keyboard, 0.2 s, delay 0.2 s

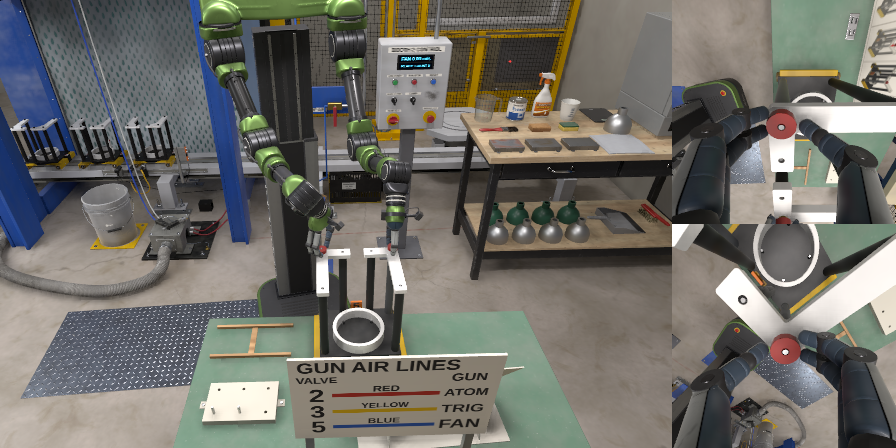R -58 879 1157, 1 100 0, -53 0 -85, 33, tips 0 -26 146, 12 24 146, -12 24 146. L 166 879 1162, 0 100 0, -6 0 -100, 33, tips 0 25 145, 12 -25 146, -12 -24 146. Base. Camera 1221, -1 56 83, 100 2 0

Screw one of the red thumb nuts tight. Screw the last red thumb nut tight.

R> e1 x6 thumb 0 5 0 index 0 -5 0 middle 0 -5 0 L> e1 x5 thumb 0 -3 0 index 0 4 0 middle 0 5 0
